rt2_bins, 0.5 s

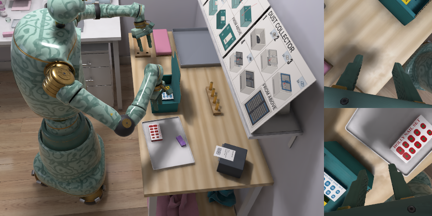R 508 -148 113, 12 -7 -99, -54 -84 -1, 35. L 488 261 153, 19 -33 -92, -86 -50 0, 50. Base. Camera 323 -1259 1348, 12 66 -74, 99 -13 4

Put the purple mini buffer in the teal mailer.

0 160 51 124 126 129 59 166 128 128 128 128 128 128 139 128 128 128
